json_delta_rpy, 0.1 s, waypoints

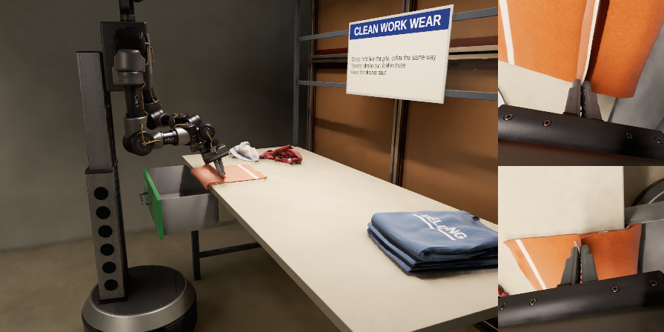R 420 -147 867, 31 5 -95, -94 -16 -31, 4. L 377 115 866, 31 3 -95, -95 -7 -31, 4. Base. Camera 197 -1891 1340, 19 95 -24, 98 -20 -1

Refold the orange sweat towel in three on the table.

{"right": {"position": {"x": 6.2, "y": 2.2, "z": -11.1}, "rotation": {"roll": -0.1, "pitch": 0.7, "yaw": 0.0}, "grip": 0.00}, "left": {"position": {"x": 6.2, "y": 2.2, "z": -11.1}, "rotation": {"roll": -0.1, "pitch": 0.7, "yaw": 0.1}, "grip": 0.00}, "base": {"forward": 0.6, "left": 0.0, "turn_left": 0.0}}
